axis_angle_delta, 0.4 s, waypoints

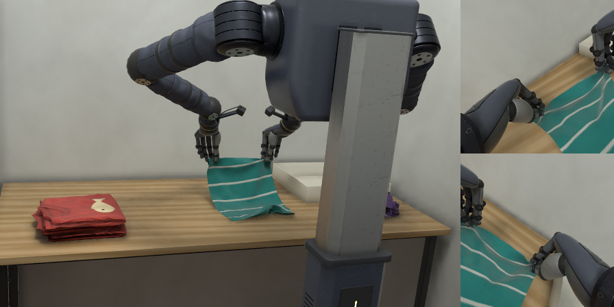R 609 -97 146, 3 20 -98, 99 10 5, 0, tips 14 34 125, 21 48 125, 4 50 125, -13 47 122, -28 49 110. L 610 81 146, 3 -19 -98, -99 11 -5, 0, tips 14 -39 126, 23 -50 126, 4 -51 125, -13 -47 122, -28 -49 110. Base. Camera -1078 632 610, 91 -33 -24, -32 -95 7

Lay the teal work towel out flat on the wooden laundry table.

right position: 0.0 0.0 -9.5; rotation: -0.12 -0.34 -0.93 0.1; gripper: 0.0; thumb: 0.3 1.9 -0.6; index: -0.1 -0.8 -0.4; middle: 0.0 -0.4 -0.2; ring: 0.0 0.0 0.0; little: 0.0 0.0 0.0
left position: 0.0 0.0 -9.5; rotation: 0.17 -0.69 0.71 0.1; thumb: 0.2 -1.8 -0.7; index: -0.3 1.1 -0.4; middle: 0.0 0.4 -0.2; ring: 0.0 0.0 0.0; little: 0.0 0.0 0.0
